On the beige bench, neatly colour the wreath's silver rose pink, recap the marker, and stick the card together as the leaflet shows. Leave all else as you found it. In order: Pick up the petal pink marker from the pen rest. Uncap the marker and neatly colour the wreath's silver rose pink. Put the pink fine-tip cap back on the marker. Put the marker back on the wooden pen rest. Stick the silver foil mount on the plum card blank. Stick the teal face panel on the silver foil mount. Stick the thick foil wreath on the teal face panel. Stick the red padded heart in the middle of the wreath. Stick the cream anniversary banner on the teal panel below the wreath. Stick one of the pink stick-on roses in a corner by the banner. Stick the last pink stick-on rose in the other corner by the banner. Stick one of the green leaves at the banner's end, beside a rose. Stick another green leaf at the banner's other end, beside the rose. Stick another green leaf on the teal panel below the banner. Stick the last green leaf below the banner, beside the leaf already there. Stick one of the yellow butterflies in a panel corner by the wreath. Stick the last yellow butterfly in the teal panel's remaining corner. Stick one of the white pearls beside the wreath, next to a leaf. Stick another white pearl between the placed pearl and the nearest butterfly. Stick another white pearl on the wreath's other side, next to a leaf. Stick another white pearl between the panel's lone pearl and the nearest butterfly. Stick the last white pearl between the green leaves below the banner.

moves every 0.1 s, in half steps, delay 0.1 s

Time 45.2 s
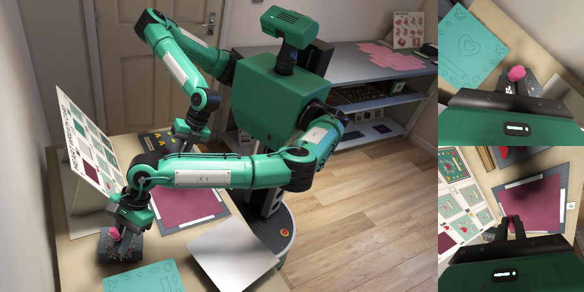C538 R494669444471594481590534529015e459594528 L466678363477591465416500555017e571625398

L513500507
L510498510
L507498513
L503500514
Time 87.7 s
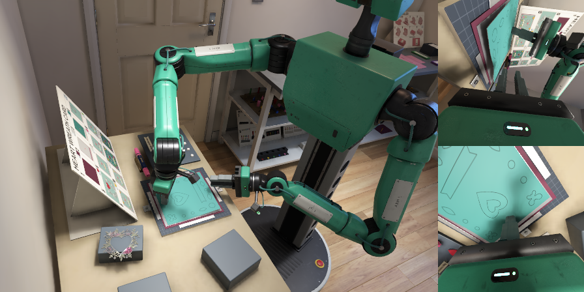C538 R487700423500600500485500401000e477618511 L523687439403522511477403490018e663697406

R507492504 L518474498
R517482508 L514464500
R540480519 L510470501
R567490533
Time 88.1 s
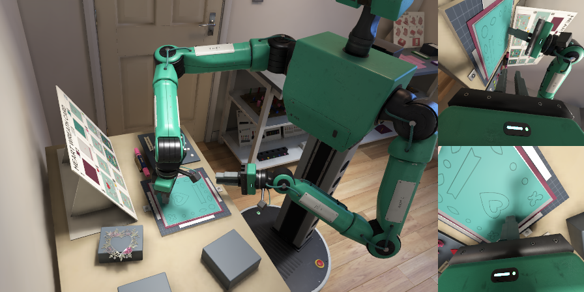C538 R489699424500600500485500401000e477618512 L527682438403522511477403490018e665697404

R570500536
R556506528 L501498501
R533510515
R516514507
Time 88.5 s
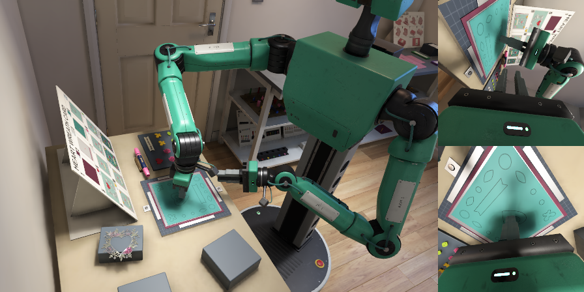C538 R502698431500600500485500401000e476618516 L528680438403522511477403490018e665697404

R504512501
L503498500
R503504500
hold
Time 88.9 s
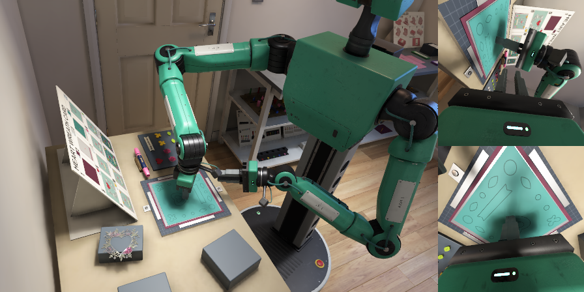C538 R504700431500600500485500401000e477619516 L528680438403522511477403490018e665697404

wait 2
R501502501
hold
R500502503
R499502504
hold
R499502504
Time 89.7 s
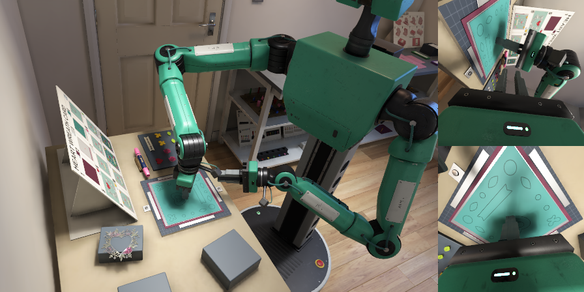C538 R504700431500600500485500401000e476619516 L528680438403522511477403490018e665697404

R497502506
hold
hold
hold
hold
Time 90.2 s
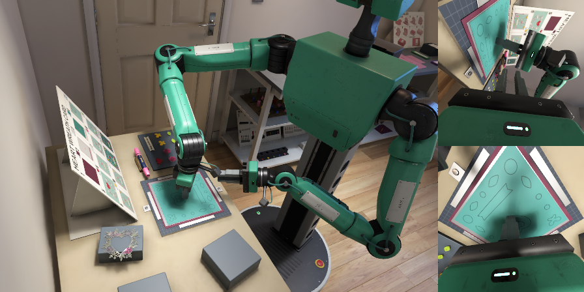C538 R503700432500600500485500401000e476619516 L528680438403522511477403490018e665697404

R499502504
R497502506
hold
R496502504
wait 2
